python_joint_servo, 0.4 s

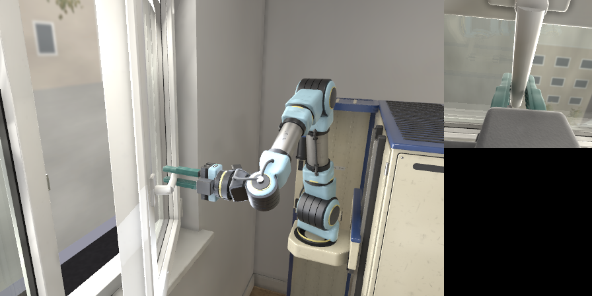R joints 23 9 11 116 -98 82 35, 563 -464 1367, -2 -100 0, 0 0 100, 17. Torso joints 728. Camera 1214 -56 1666, -89 -36 -29, -38 92 1
arm.servo_j([0.396, 0.156, 0.193, 2.025, -1.702, 1.432, 0.618])
arm.gripper.move(0.017)
torso.move(0.728)

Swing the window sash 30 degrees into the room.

arm.servo_j([0.360, 0.027, 0.229, 2.180, -1.701, 1.399, 0.640])
arm.gripper.move(0.000)
